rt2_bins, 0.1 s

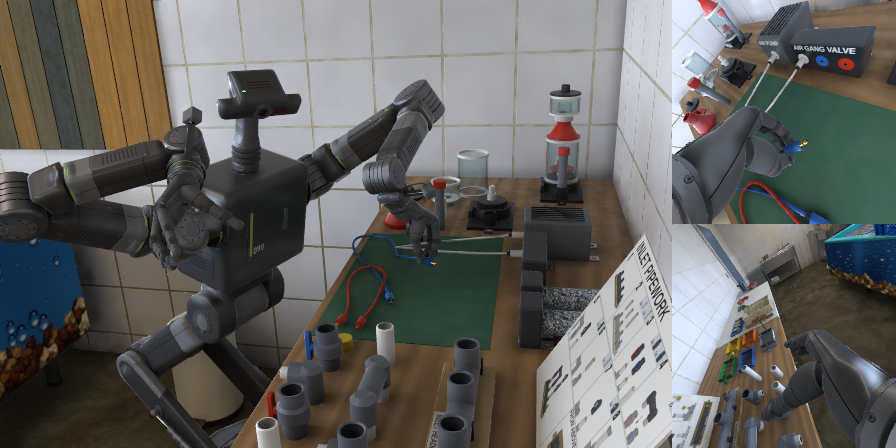R 365 -414 306, 87 -10 -49, -16 -99 -7, 96, tips 15 -12 123, 21 106 124, 4 106 125, -13 107 122, -28 104 102. L 432 142 69, 8 -11 -99, -16 -98 10, 8, tips 15 -33 125, 23 -57 125, 6 -56 125, -10 -43 56, -22 -42 51. Base. Camera 1102 -1052 669, -57 75 -35, 81 58 -7

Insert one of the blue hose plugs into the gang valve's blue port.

0 128 128 128 128 128 128 0 128 128 128 128 128 128 128 128 128 128 128 128 128 128 128 129 134 128 125 129 142 255 128 128 128 128 128 128 128 128 128 128 128 128 128 128 128 128 128 128
